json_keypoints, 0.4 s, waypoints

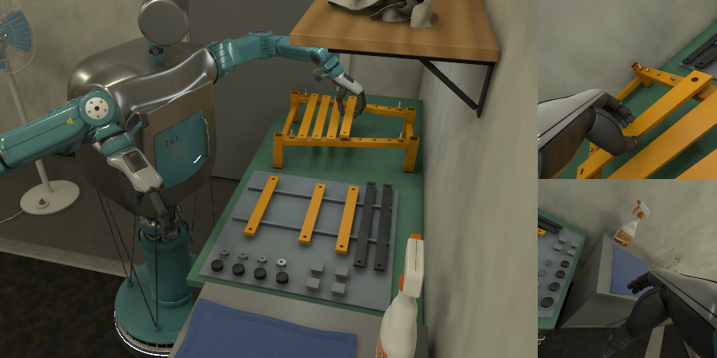R 401 -340 263, 0 0 -100, 98 -21 0, 96, tips 15 -12 123, 21 106 124, 4 106 125. L 424 514 136, 2 -2 -100, -92 -38 -1, 23, tips 15 -27 124, 24 -65 125, 7 -65 125. Base. Camera 1017 -815 852, -47 68 -57, 82 57 -1
{"right": {"points": [400.8, -340.1, 382.8, 344.2, -328.0, 262.7, 457.7, -352.0, 262.8], "thumb": [15.0, -12.0, 123.1], "index": [21.2, 105.7, 124.2], "middle": [4.1, 106.3, 125.3]}, "left": {"points": [422.2, 516.8, 256.4, 404.1, 506.1, 136.3, 444.2, 522.7, 136.6], "thumb": [14.7, -26.7, 124.2], "index": [24.1, -64.7, 125.2], "middle": [6.8, -65.5, 125.4]}, "base": [0.0, 0.0, 0.000]}

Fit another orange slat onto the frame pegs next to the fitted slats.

{"right": {"points": [400.4, -340.1, 382.7, 343.9, -327.9, 262.6, 457.3, -351.9, 262.8], "index": [21.2, 105.6, 124.3]}, "left": {"points": [421.8, 517.5, 252.1, 411.0, 508.7, 132.1, 437.8, 519.6, 132.3], "thumb": [17.1, -49.6, 117.2], "index": [21.8, -53.3, 122.0], "middle": [6.1, -56.0, 122.0]}, "base": [0.0, -0.1, 0.000]}
